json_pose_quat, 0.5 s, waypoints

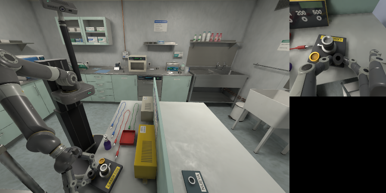R 662 -302 927, 69 19 -70, 26 -97 -1, 24, tips 0 -25 176, 30 104 173, 0 22 178, -30 107 171. Base. Camera 1027 -416 1506, -42 78 -46, 88 48 1
{"arm": {"position": [0.662, -0.302, 0.927], "rotation": [0.052, -0.914, -0.118, -0.384], "gripper": 0.024, "thumb": [0.000, -0.025, 0.176], "index": [0.030, 0.104, 0.173], "middle": [0.000, 0.022, 0.178], "ring": [-0.030, 0.107, 0.171]}, "base": [0.000, 0.000, 0.000]}

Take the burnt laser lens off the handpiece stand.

{"arm": {"position": [0.661, -0.301, 0.925], "rotation": [0.050, -0.915, -0.117, -0.383], "gripper": 0.032, "thumb": [0.000, -0.030, 0.176], "index": [0.030, 0.103, 0.174], "middle": [0.000, 0.026, 0.178], "ring": [-0.030, 0.103, 0.174]}}
